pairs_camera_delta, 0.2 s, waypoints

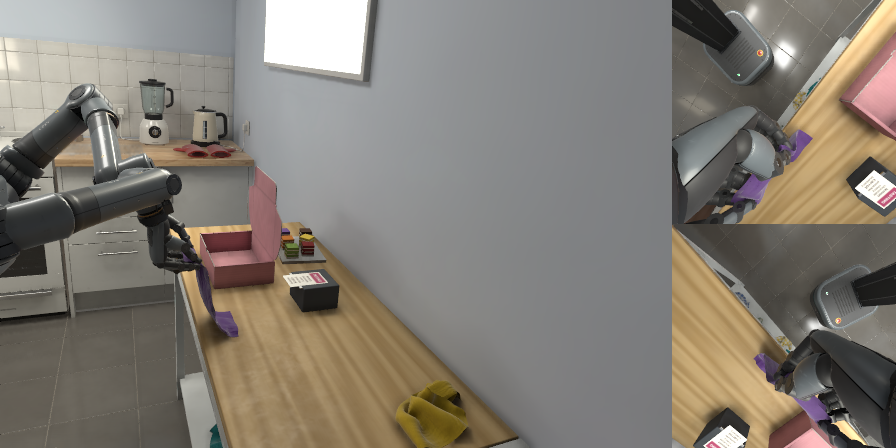R -332 91 1120, 66 40 64, -50 86 -2, 0, tips 16 41 124, 24 51 125, 6 51 126, -13 48 121. L -373 56 1213, 79 53 31, 60 -78 -18, 0, tips 18 -47 119, 25 -60 124, 6 -58 124, -13 -55 121. Base. Camera 1478, 9 -94 -32

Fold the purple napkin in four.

R: position x=-9 y=-25 z=-13 rotation rx=+0.0 ry=-0.2 rz=+0.3 thumb thumb_x=+6 thumb_y=+33 thumb_z=-17 index index_x=-2 index_y=-20 index_z=-10 middle middle_x=+0 middle_y=-14 middle_z=-7 ring ring_x=+0 ring_y=+0 ring_z=+0 | L: position x=-9 y=-25 z=-14 rotation rx=+0.2 ry=-0.2 rz=-0.9 thumb thumb_x=+3 thumb_y=-17 thumb_z=-9 index index_x=-1 index_y=+14 index_z=-6 middle middle_x=+0 middle_y=+8 middle_z=-4 ring ring_x=+0 ring_y=-1 ring_z=+0 | base forward=+0 left=+0 turn_left=+0.0
